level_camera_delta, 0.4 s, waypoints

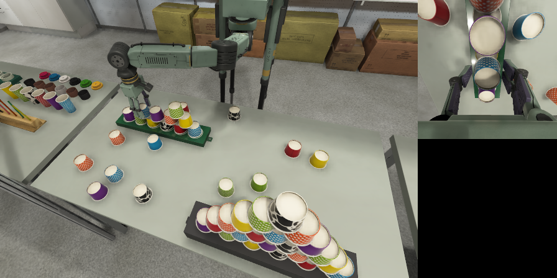R -326 586 648, 0 100 0, -33 0 -94, 62. Base. Camera 1517, -5 78 62, 100 7 0

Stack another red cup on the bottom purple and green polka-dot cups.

R505472504499500501500 B500500500
